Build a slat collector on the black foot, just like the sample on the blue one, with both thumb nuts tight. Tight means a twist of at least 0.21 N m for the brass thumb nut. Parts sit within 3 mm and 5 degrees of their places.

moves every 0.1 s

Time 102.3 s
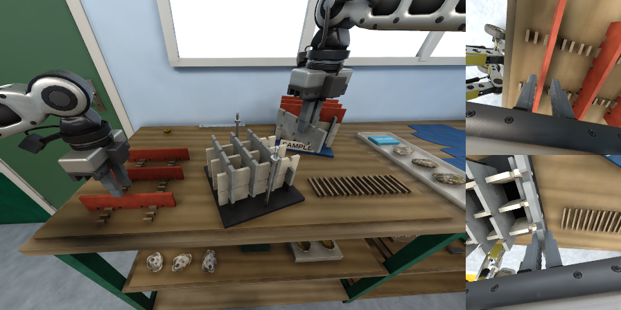C536 R542542336500600499594501535007e585494279 L436570313500600500495500600024e379529271 E510536

R477518502
R489515502
R496508501
hold
hold
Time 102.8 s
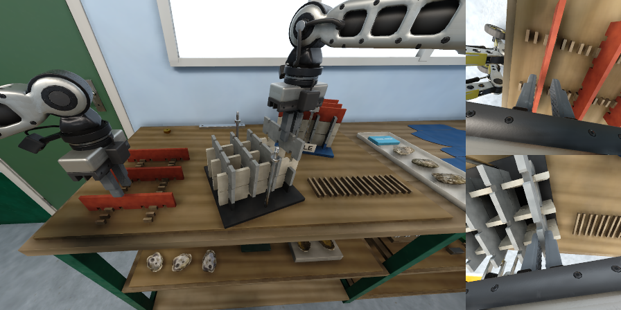C536 R535548337500600499594501535007e582496281 L436570313500600500495500600024e379529271 E510536

hold
R501508500501500500500 L501510500
R501517500 L501520500500500501500
R501521500 L501524500
R501519500 L500522500
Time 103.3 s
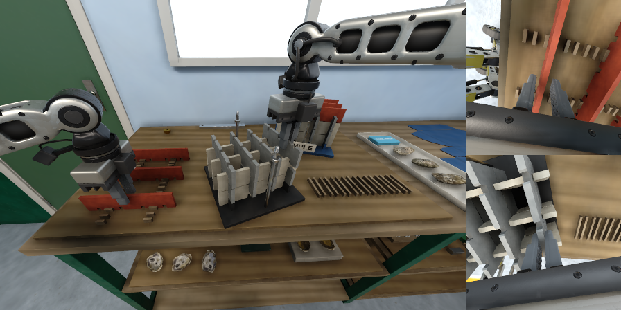C536 R536555337499600500594501535007e583498282 L436578313499600500495500600024e379531271 E510536

R500511500 L500513500
R500503500
hold
L500500500
R500500500
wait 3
R500500500500500500540 L500500500500500500476
R500500500500500500540
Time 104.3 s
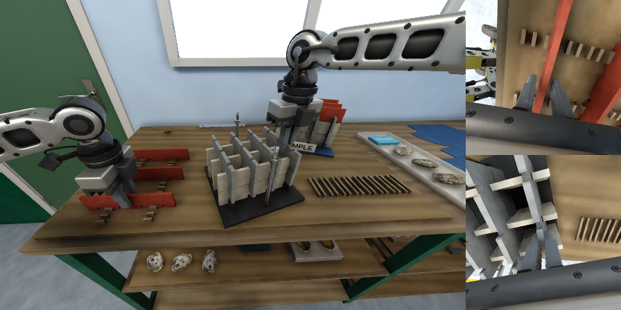C536 R536556337500600500594500535019e583499282 L436580313499600500495500600022e379532271 E510536

R500500500500500500531
hold
L500499500
R500492500500495500500 L500487500
R501482500500489499500 L501471501
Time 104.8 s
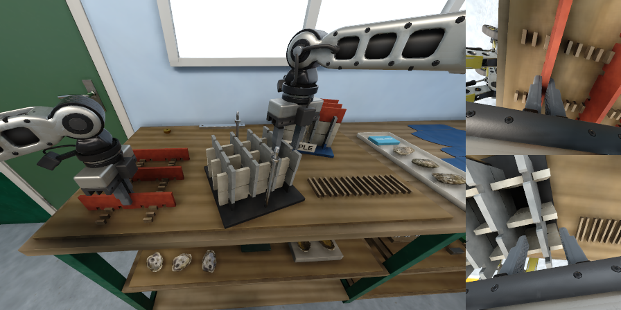C536 R536555337500600500593500538050e583499282 L436578313499600500495500600008e379531271 E510536

R503479499501480499500 L507458503
R504481498500471500500 L513452506
R506483498500467500500 L522454511500500500500
R507483498500466500500 L529459515
R509484498500465500500 L535464517500499500500e529476534
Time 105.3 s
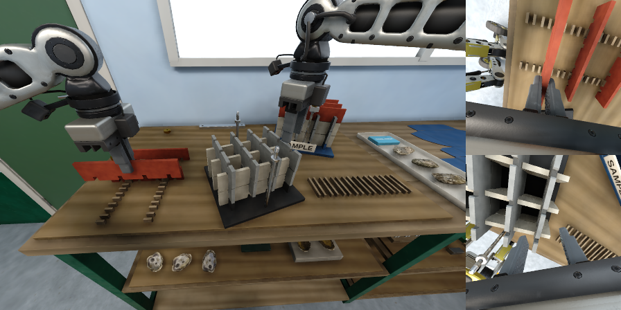C536 R538545336500600501562499579050e585498281 L445554318500600500495500600008e387524284 E510536

R511485497500465500500 L539468519500497500500e531467528
R513487496500465500500 L541472520501495500500e534465524
R514487496500465500500 L543476521501494499500e537465520
R514489496500465500500 L544480522500493499500e540470519
R514489496500465499500 L544481522500493500500e543477519
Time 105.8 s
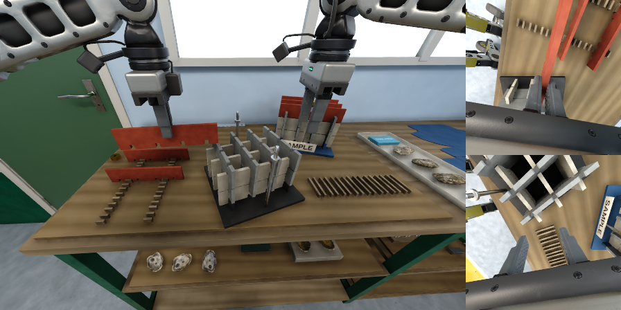C536 R545537334500600501500499600050e590498279 L468540329500600500485500599008e407507297 E510536

R515491496500465499500 L546484522501493500500e546483518
R516491495499465500500 L546486523501493499500
R516492495499465500500 L547490523501493499500
R516492496500465500500e509500494 L548495523501493499500
R517493496500465500500e509494490 L547503522501493500500
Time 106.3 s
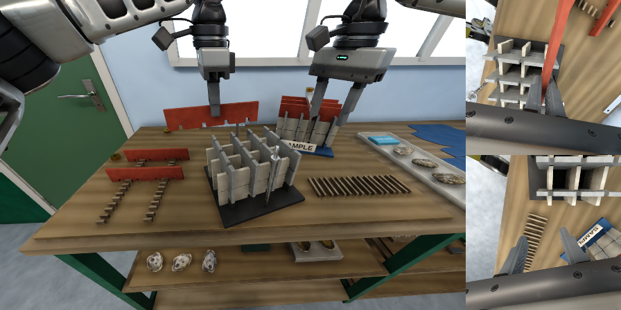C536 R553533331500600500439500579050e595499276 L493533341500600500472500596008e434500306 E510536

R517493495500465500500e509494490 L545512521500494500500
R517494495500465500500e509497491 L534519516500495499500
R517495496500466499500e508496490 L521523510
R514495496500470499500e506497492 L509516505501499500500
R511496497500476500500 L503506502500499500500
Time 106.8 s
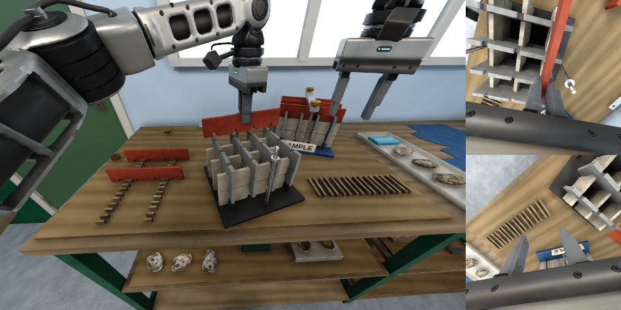C536 R562530329500600501404500528050e599497271 L509541348500600500465500594008e451504309 E510536

R507497498500486500500
R503499499500495500500
hold
hold
L500509500
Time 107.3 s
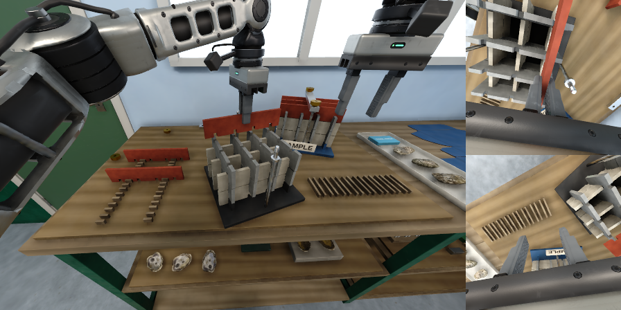C536 R564529329500600501401500515050e600497270 L509541349500600500465500593008e451504309 E510536

L500518501500501501500
L499521501
L500518500
L500511500
hold
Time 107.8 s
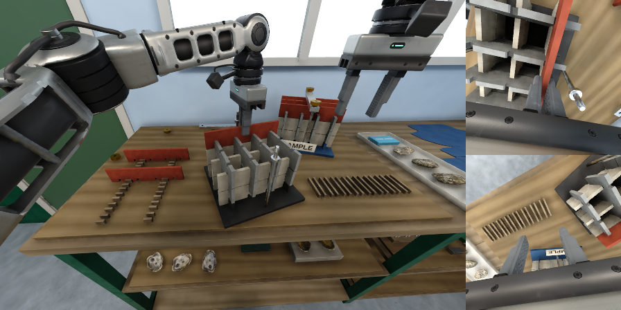C536 R564529329500600501401500515050e600497270 L509550349499600500465500594008e450508310 E510536

hold
L500501500500500500517
L500500500
L500499500
L500496500
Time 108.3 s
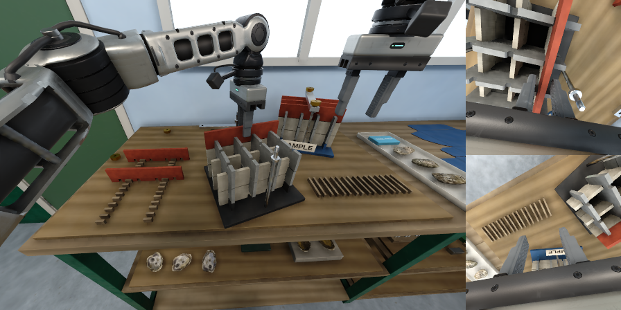C536 R564529329500600501401500515050e600497270 L509550349499600500465500594025e450508310 E510536

L498486499
L494478498e497487495
L481475493e483485494
L468478489e468488494
L457486488e456494494
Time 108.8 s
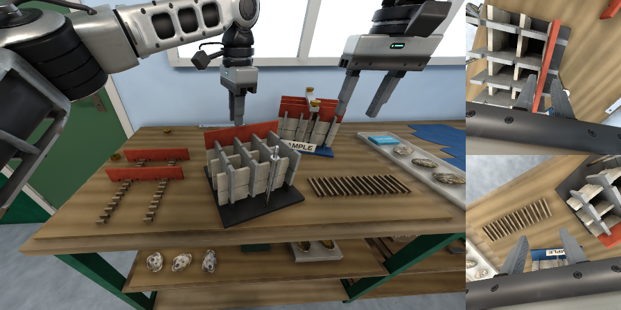C536 R564529329500600501401500515050e600497270 L501540346499600500465500594025e442502308 E510536

L452494488e451499492
L449503491500501500500e450505490
L449509495500503500500e453509489
L449513497499505500500e457512488
L450515496499506500500
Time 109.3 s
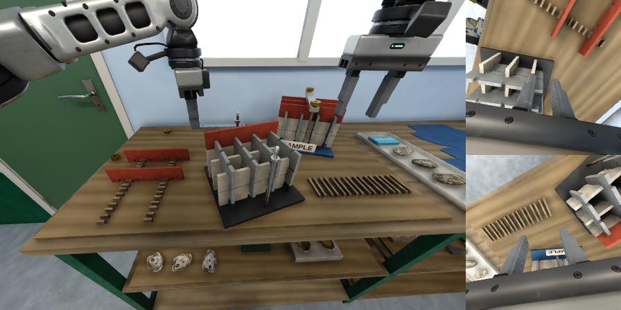C536 R564529329500600501401500515050e600497270 L474542342500600501469500595025e416505302 E510536

L450517496500507501500
L451519496500507501500
L453523497499507500500
L456527497499507500500e469517479
L460533497500507501500e473516479
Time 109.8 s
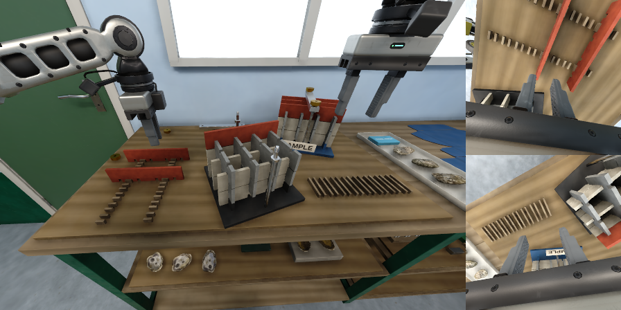C536 R564529329500600501401500515050e600497270 L448554340500600500482500598025e396515292 E510536

L465537498500507500500
L473542499500507500500
L481544499500506500500
L491538499500505500500
L497530499
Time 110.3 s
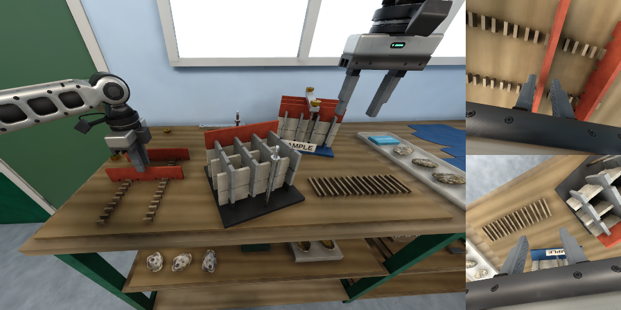C536 R564529329500600501401500515050e600497270 L435575339500600500494500600025e388525285 E510536

L500517500
hold
hold
hold
hold
L500500500500501500476
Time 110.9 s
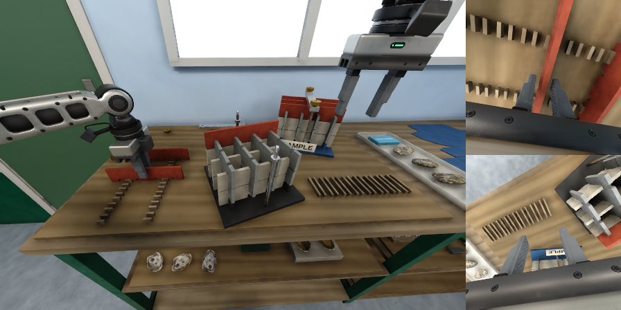C536 R564529329500600501401500515050e600497270 L435579339500600500494500600025e387526285 E510536

hold
hold
hold
L500498500
L500485500
L501469500
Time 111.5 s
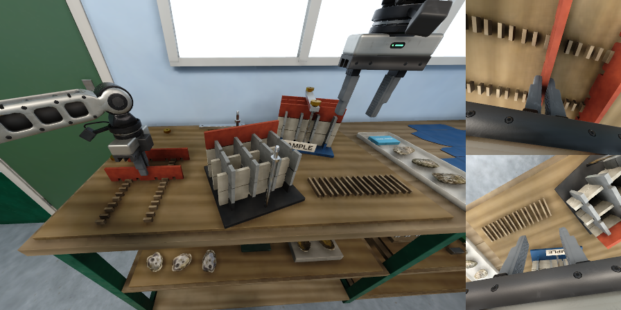C536 R564529329500600500401500515050e600497270 L435577339500600500495500600008e387526285 E510536

L504457500500499500500e505483503
L508452501500498500500
L514452501500496501500
L520454502500496501500
L526457503500495500500
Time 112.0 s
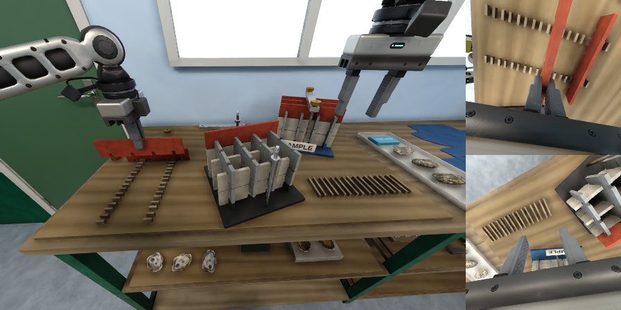C536 R564529329500600501401500515050e600497270 L441553339500600500490500600008e393516289 E510536

L532461503500495500500
L538467503500495500500e529476516
L542472504500495500500e532471513
L545477504501495500500e535472512
L547481504501496500500
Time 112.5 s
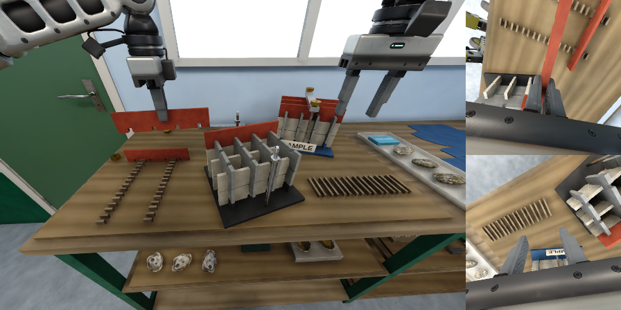C536 R564529329500600501401500515050e600497270 L462535341499600500481500598008e409503297 E510536

L548486503500496499500
L549490501500495499500
L550494497500495500500e539489509
L551498493500495500500e538491507
L550502491501495500500e537494506
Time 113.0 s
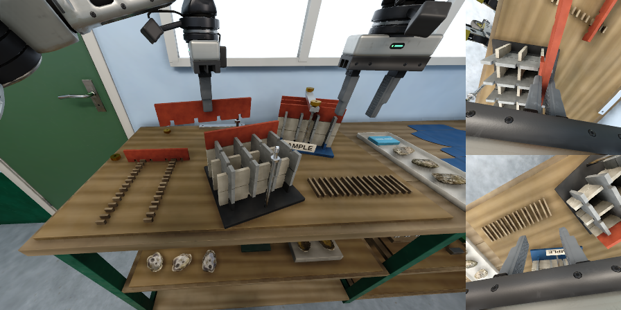C536 R564529329500600501401500515050e600497270 L489531341500600500472500596008e431497303 E510536

L549507491500495500500e537497504
L547512491500496499500
L542517492500496499500
L530520494
L517521496
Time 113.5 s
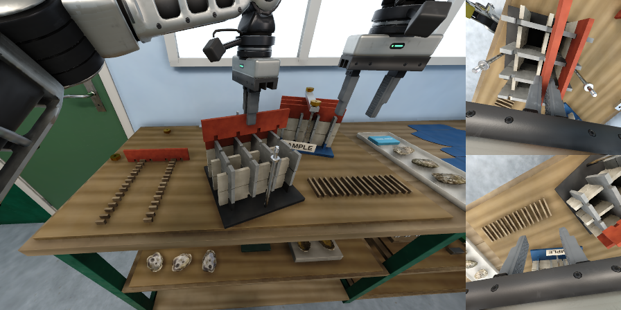C536 R564529329500600501401500515050e600497270 L512538336500600500465500594008e448498306 E510536

L507514498
hold
hold
hold
L500508501
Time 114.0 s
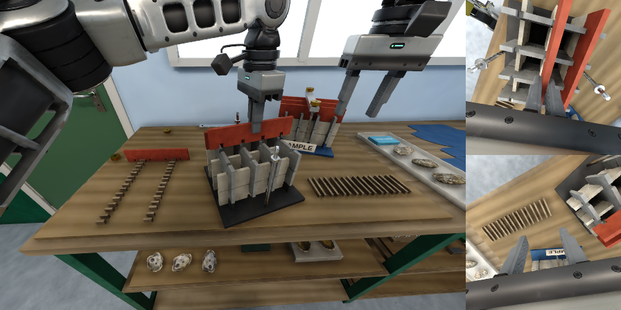C536 R564529329500600501401500515050e600497270 L514542336500600500465500594008e449500307 E510536

L500517501
L500520500e497505503
L500517500
R500500500 L500510500
L499504500
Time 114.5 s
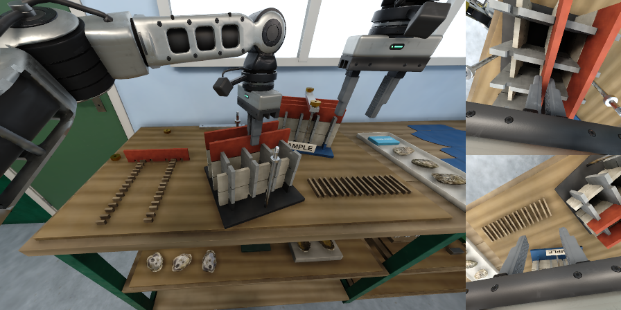C536 R564529329500600501401500515050e600497270 L514550336500600500465500594008e448503308 E510536

hold
hold
L500500500500500500517
hold
L500498500
L500495500
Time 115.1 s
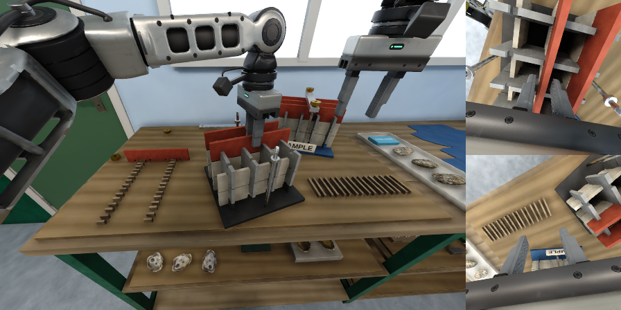C536 R564529329500600501401500515050e600497270 L514550336500600500465500594025e448503308 E510536

L499484500
L497473501
L491465503500501500500
L483464504500503500500
L472472507500504500500e484489493
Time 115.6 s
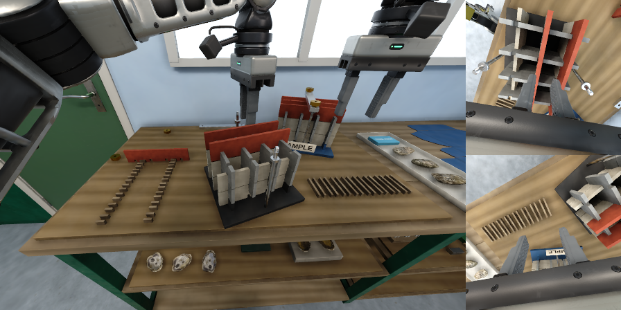C536 R564529329500600501401500515050e600497270 L508534337500600500468500595025e447498306 E510536

L462484509500505500500e474493495
L456497511500506501500e466502497
L453506512500506501500e463508499
L453512515500506500500e464511498
L453513516500506500500e467512497
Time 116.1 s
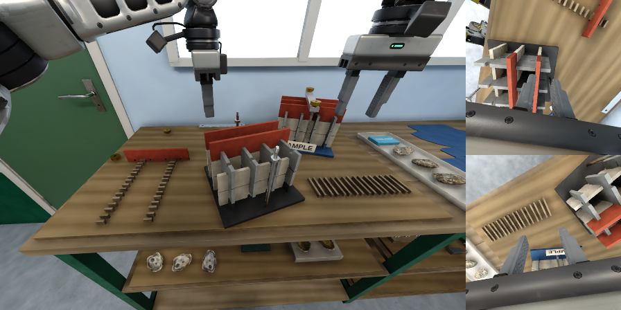C536 R564529329500600501401500515050e600497270 L484535344500600500478500598025e429499304 E510536

L454514517500506501500e470512496
L455514518500506500500e473512496
L456516518500506500500e476513496
L456518518500506501500e478513495
L457520518500506501500
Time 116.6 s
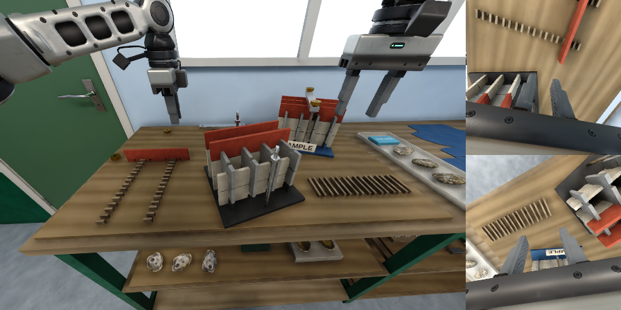C536 R564529329500600501401500515050e600497270 L459544354500600500490500599025e414506302 E510536

L458522517500506500500
L459526516
L462529516500501500500
L466534514
L471538512e490514498
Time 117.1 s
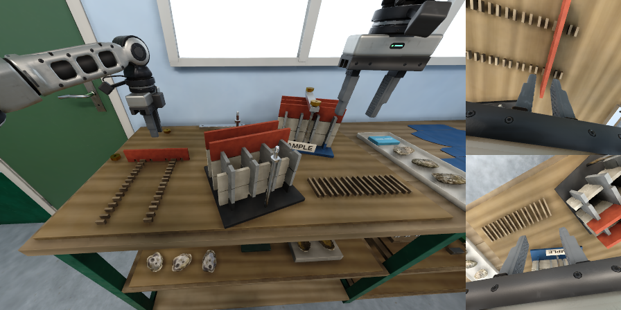C536 R564529329500600501401500515050e600497270 L439560362500600500494500600025e405515300 E510536

L478542509e491513497
L486542506
L493538503
L498529501
L500516500
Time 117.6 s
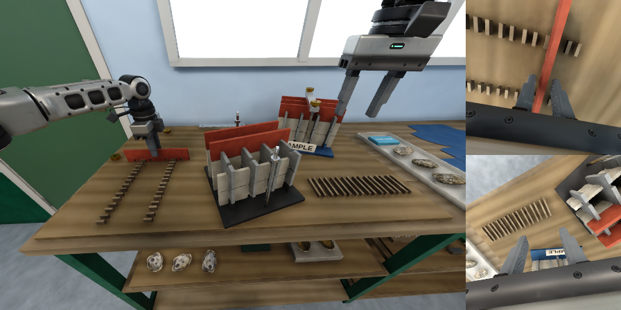C536 R564529329500600501401500515050e600497270 L433579364500600500494500600025e402523299 E510536

hold
hold
L500499500
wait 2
L500500500500501500476
hold
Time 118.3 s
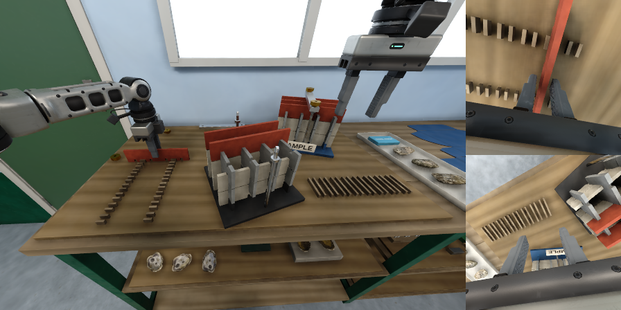C536 R564529329500600501401500515050e600497270 L433580364500600500495500600009e402523299 E510536

L500500500500500500500
hold
L500491500
L501475499
L507461497500499500500
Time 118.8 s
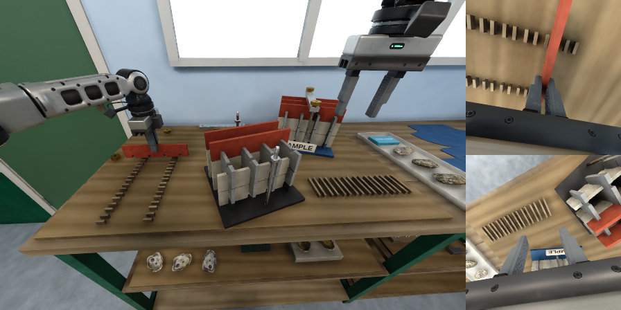C536 R564529329500600501401500515050e600497270 L434573364500600500495500600008e402522299 E510536

L516454493500497500500
L525455489500496500500e509478501
L532459486500496500500
L536464484500495500500
L539467482500495500500
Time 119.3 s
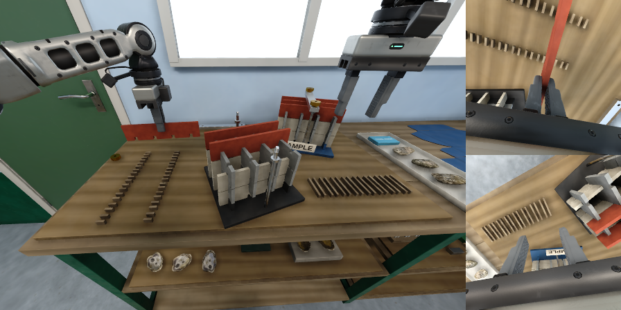C536 R564529329500600501401500515050e600497270 L449551357500600501486499599008e407512300 E510536

L541470481499496500500
L543473480499496500500e521482504
L544476481500495500500e522481503
L545477480500495500500
L545478479500495499500
